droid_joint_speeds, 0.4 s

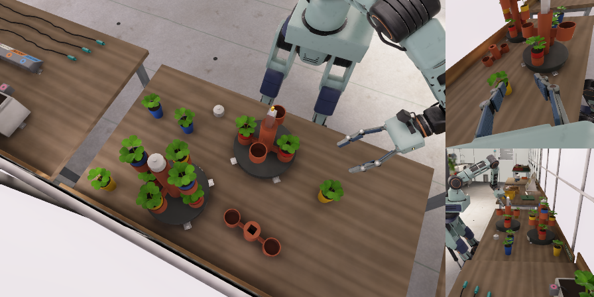R joints -23 60 44 104 98 -96 -18, 437 220 142, 50 -66 -57, -80 -60 0, 75. Torso joints 347. Base. Camera 879 36 949, -36 -20 -91, -40 91 -5

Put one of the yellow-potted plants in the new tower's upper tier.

[-0.22, 0.22, -0.22, -0.17, -0.46, 0.10, -0.19, 0.46, 0.000, 0.000, 0.000, 0.000]
